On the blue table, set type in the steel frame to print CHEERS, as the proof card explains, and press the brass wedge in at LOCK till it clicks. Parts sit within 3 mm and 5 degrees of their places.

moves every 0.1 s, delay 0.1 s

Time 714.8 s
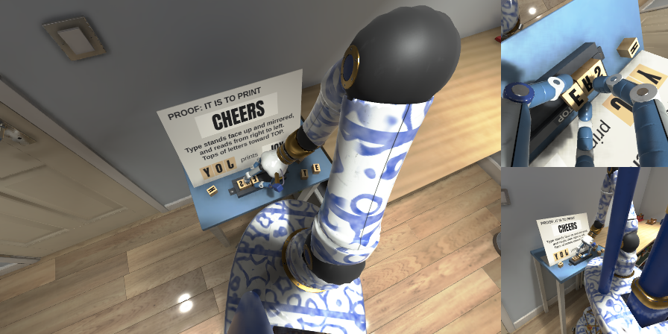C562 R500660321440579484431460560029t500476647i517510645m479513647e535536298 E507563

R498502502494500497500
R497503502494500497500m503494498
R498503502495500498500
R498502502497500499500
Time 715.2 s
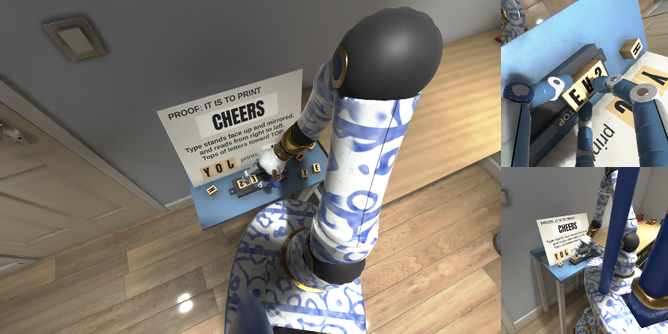C562 R499661322443579478430467563029t500476647i517510645m479513647e533537301 E507563

R498502501
hold
hold
R500500500
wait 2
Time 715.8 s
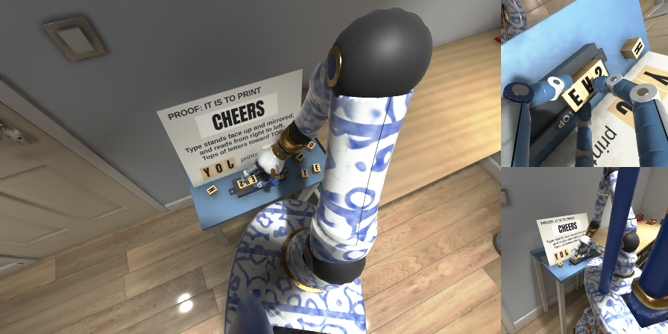C562 R498662322443579477430467563029t500476647i517510645m479512647e533538302 E507563

R500500500499500500500t500502499m502498499
R500499500t500501500m501500500
Rt500499500i501501500m499500500
Rt500498500i502501500m498501500
Rt500497500i503502500m498501500
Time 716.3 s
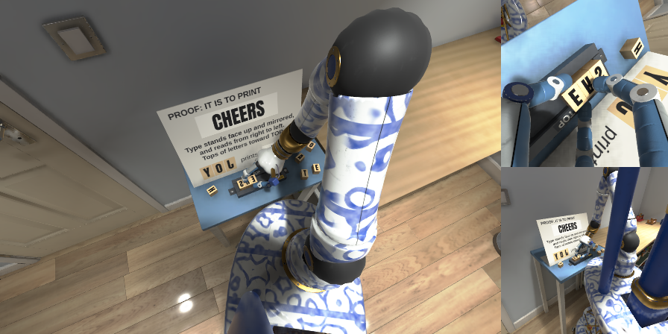C562 R498662322443579477429468563031t500475647i517510645m478513647e533538302 E507563

Rt500497500i503502500m497501500
Rt500493500i509505501m494503500
Rt500493499i510505501m494503499
hold
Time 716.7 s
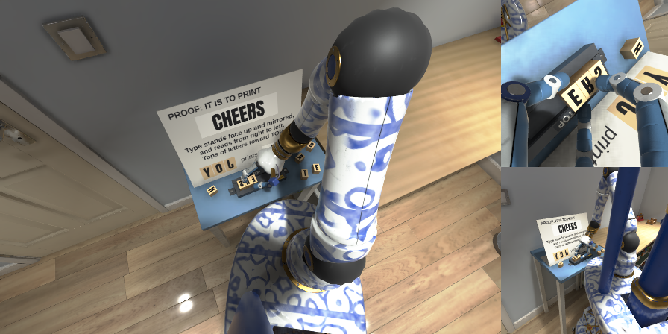C562 R498662322443579477429468563045t500468647i525514646m472516647e533538302 E507563

hold
Rt500499500i502501500
Ri501501500
hold
R500499500t500499501
R500497500
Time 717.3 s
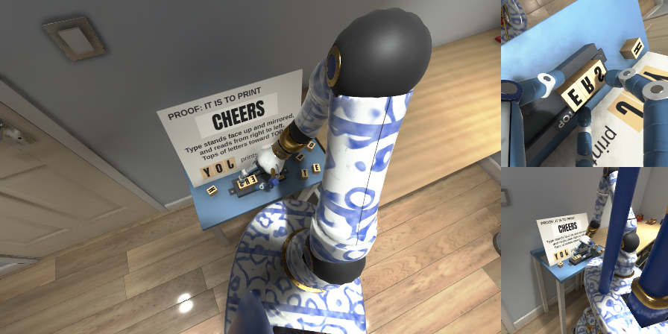C562 R498661322443579477429468563052t500466646i529517646m470517647e533538302 E507563

R500494500
R500490500t500501500
R500486500
R501481500501500499500
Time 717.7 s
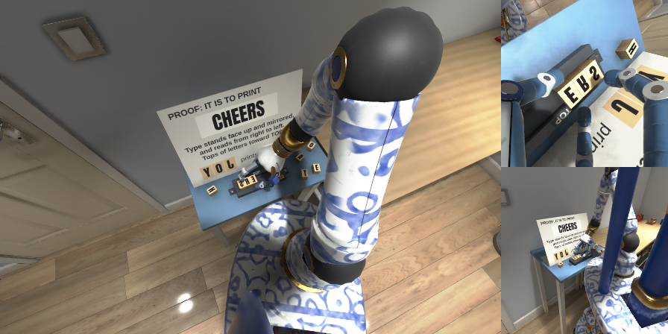C562 R498657322443579477429468563052t500466647i529517646m470517647e533536298 E507563

R503476502503499498500
R508477504507498495500
R513483507511496492500
R520491510514494487500
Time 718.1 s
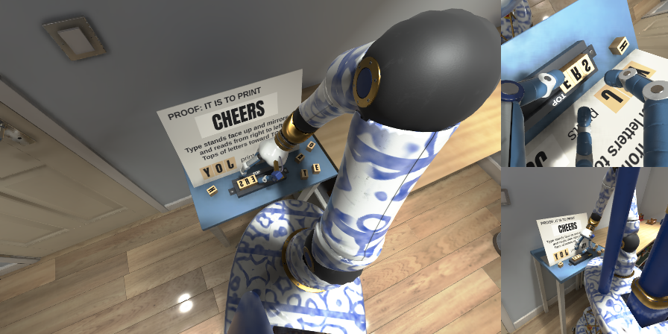C562 R503648325452587486424467556052t500466647i529517646m470517647e536530285 E507563

R527497514516492482500
R533501516516490480500
R537503517515488478500
R540503516512486476500
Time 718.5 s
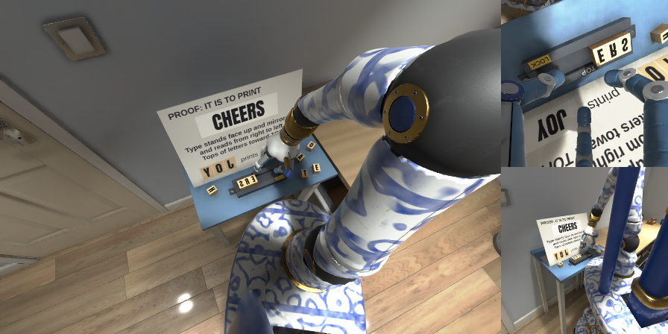C562 R519649332481598502408482536052t500466647i529517646m470517646e537528276 E507563

R541501513508485475500
R543499510505485475500
R544497506502486475500
R545496503499486474500
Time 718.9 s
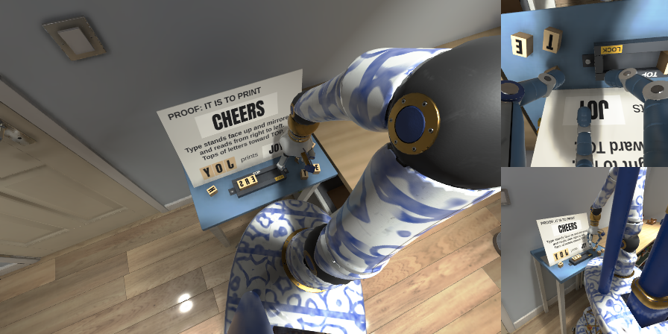C562 R536649335511599507402510517052t500466647i529517646m470517647e537528275 E507563

R542496501495487474500
R538500500493490477500
R531506499493493481500
R523513499495495487500
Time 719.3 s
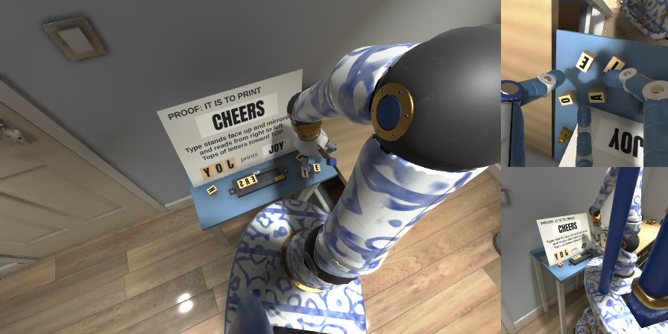C562 R554649336542591503409542498052t500466647i529517646m470517646e534529281 E507563

R515518499497497492500
R509516499498498496500
R504509499
hold
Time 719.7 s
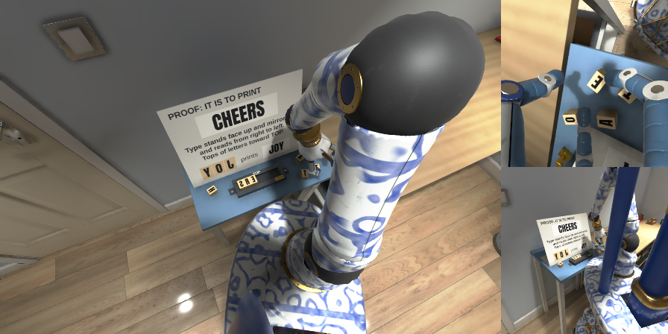C562 R558655335546589502412546495052t500466647i529517646m470517646e531532288 E507563

hold
hold
R501505501500501499500
R503512502e490506512
R504517502501501500500e489508516
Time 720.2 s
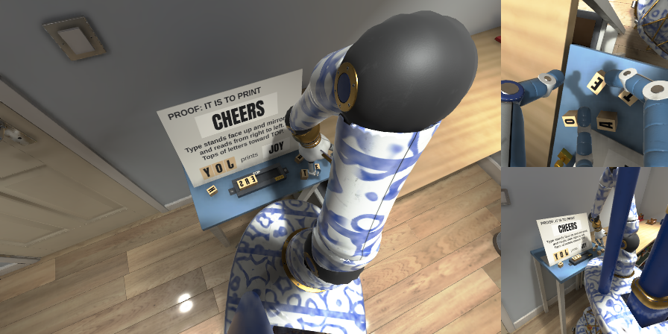C562 R558657336547588501412547496052t500466647i529517646m470517646e529533291 E507563

R504518501501501500500t500503500i498499500m502499500
R504516501t500504499i497498499m504498499
R503512501t500504499i496497499m505498499
R502508500t500504500i497498500m503498500
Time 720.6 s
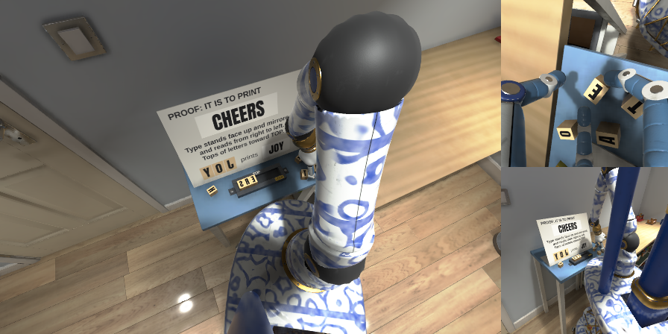C562 R560664336547588501412548497047t500469646i527516646m472516646e526537298 E507563

R501505499t500504501i493496501m507496501
R500502500t500504501i496498501m503498501
Rt500505500i496498500m504498500
Rt500502499
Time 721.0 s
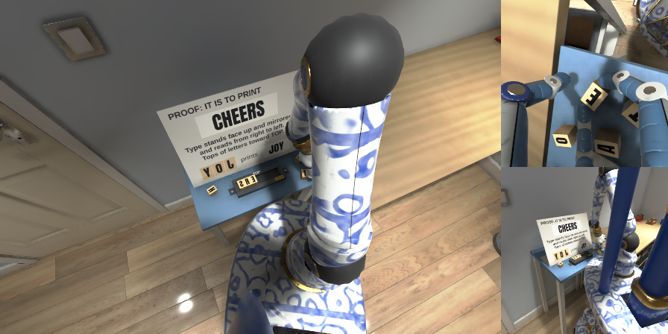C562 R560666336547588502412547497036t500474647i522513647m477513647e525537299 E507563

Rt500503498i496498498m505497498
Rt500502499
Rt500503499i495498498m505498498
Rt500502500i496498499
